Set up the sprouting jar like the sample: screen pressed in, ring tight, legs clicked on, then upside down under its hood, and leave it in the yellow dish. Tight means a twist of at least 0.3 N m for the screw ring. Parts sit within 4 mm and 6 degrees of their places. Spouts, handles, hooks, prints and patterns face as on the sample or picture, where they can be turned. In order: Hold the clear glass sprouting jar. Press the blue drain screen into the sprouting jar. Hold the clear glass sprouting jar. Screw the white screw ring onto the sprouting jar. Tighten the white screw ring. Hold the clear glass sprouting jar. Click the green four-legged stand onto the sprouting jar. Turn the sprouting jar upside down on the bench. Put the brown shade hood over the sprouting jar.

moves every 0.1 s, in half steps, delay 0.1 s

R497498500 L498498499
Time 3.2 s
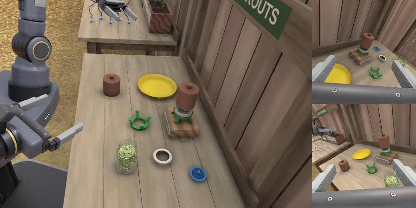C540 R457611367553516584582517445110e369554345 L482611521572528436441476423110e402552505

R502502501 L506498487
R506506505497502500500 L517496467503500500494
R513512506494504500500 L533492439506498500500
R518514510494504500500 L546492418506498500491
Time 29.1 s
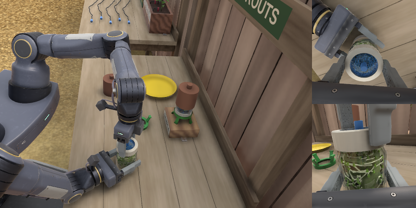C540 R501681396578500562562500422070e432613326 L495666391501600500537500593068e477615467

L496500502500526503500
L494500500502526501500
L494500500500526500500
L494500500499526502500
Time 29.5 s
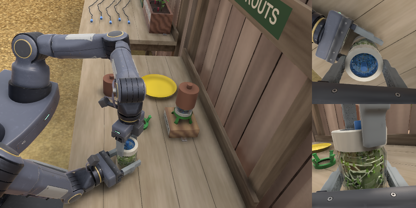C540 R501681396578500562562500422070e432613326 L495666391501600500551500586068e477615467

L496500502500526503500
L496500502502526501500
L494500500500526500500
L496500502500524500500
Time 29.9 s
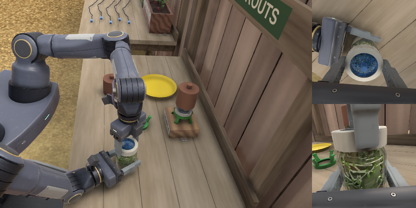C540 R501681396578500562562500422070e432613326 L495666391501600500565500576068e477615467

L496500502500526503500
L497500500500526503500
L496500502500526500500
L496500502500524500500
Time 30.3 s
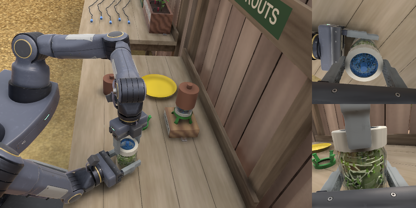C540 R501681396578500562562500422070e432613326 L495667391501600500579500561068e477616467

L496500502502524501500
L497500500502526501500
L496500502500526500500e503512497
L496500502500526500500
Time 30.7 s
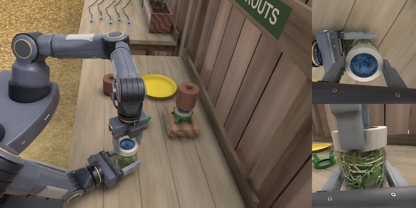C540 R501681396578500562562500422070e432614326 L495667391501600500588500547068e477616467

L496500502502526501500
L496500502502520501500e505544491
L496500502500512500500
hold
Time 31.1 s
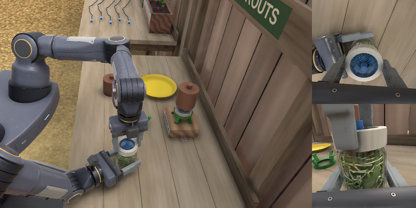C540 R501681396579500562562500421070e432613326 L495667391501600500593500536068e478622466

hold
L496498502502504501510e500512497
L496498502500504500512
hold
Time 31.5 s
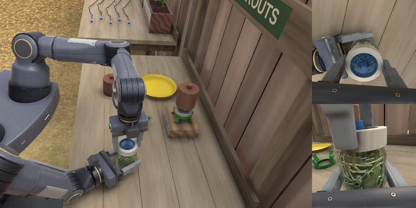C540 R501681396579500562562500421070e432614326 L495667391500600500593500536069e478623466

L499498502500500500500
hold
L499500502502494501500
L497500503500456500500e498478506
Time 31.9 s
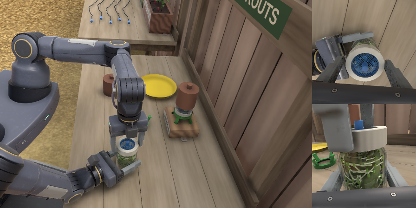C540 R501681396578500562562500422070e432613326 L495666391500600500593500536080e478624465

L499500502500414500500
L499498502500392500500
L497500500500386500500
L497498500500388500500
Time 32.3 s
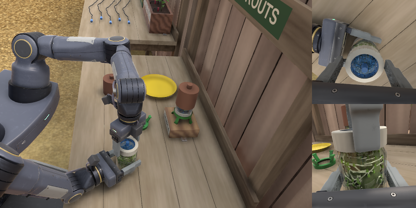C540 R501681396578500562562500422070e432613326 L495667391500600500547500588080e477619466

L499498502500388500500e500502500
L500498503498388499500
L499500502498390499500
L497498500500388500500
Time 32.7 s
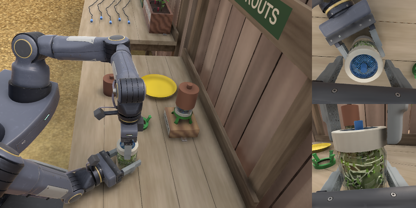C540 R501681396578500562562500422070e432613326 L495667391500600500468500595080e477619467

L499498502500390500500
L499498502500392500500e499496502
L499500502500406500460
L499500502500436500460
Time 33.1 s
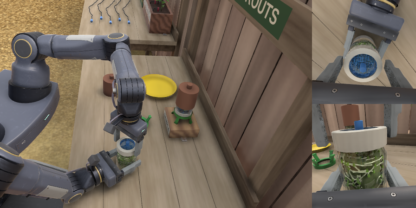C540 R501681396578500562562500422070e432613326 L495667391500600500412500548080e477617466

L497498500500466500460
L497498500500488500500
L499498502
hold
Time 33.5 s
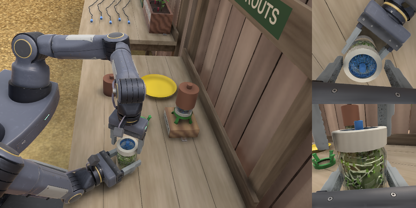C540 R501681396578500563563500422070e432613326 L495667391500600500406500533071e477616466

L497498503500500500460
L496498502500500500490
L496498502500500500490
L496498502500500500490
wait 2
L496500502499510502500
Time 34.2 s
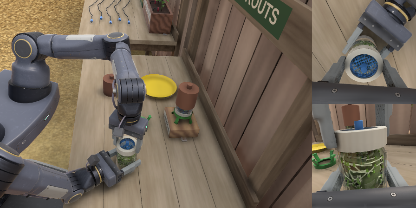C540 R501681396578500563563500422070e432613326 L495667391500600500406500533068e477616466

L496500502499520502500
L496500502500526500500
L496500502500526500500
L497500503500522500500
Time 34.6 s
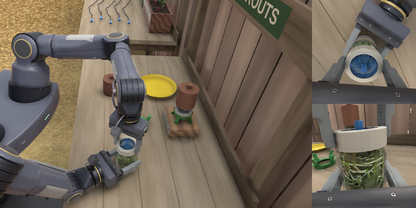C540 R501681396579500562562500421070e432614326 L495667391500600500411500546068e477616466

L497502503500516500500
R499498502500500500500 L499498502500500500500
hold
hold
